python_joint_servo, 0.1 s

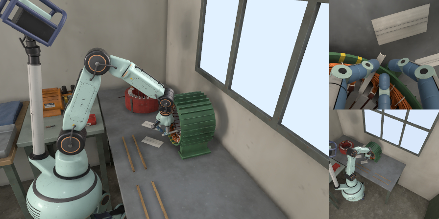R joints 41 9 111 31 52 -116, 373 -224 84, 22 18 -96, 52 81 28, 17, tips 0 -17 147, 14 8 146, -14 8 147. Torso joints 143. Base. Camera -467 -828 810, 70 51 -50, 60 -80 2
arm.servo_j([0.707, 0.159, 1.936, 0.541, 0.910, -2.019])
arm.gripper.move(0.017)
arm.move_thumb(0.000, -0.017, 0.147)
arm.move_index(0.014, 0.008, 0.146)
arm.move_middle(-0.014, 0.008, 0.147)
torso.move(0.143)
base.move(0.000, 0.000, 0.000)

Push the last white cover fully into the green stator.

arm.servo_j([0.710, 0.152, 1.944, 0.544, 0.907, -2.047])
arm.gripper.move(0.016)
arm.move_thumb(0.000, -0.014, 0.147)
arm.move_index(0.012, 0.007, 0.147)
arm.move_middle(-0.012, 0.007, 0.147)
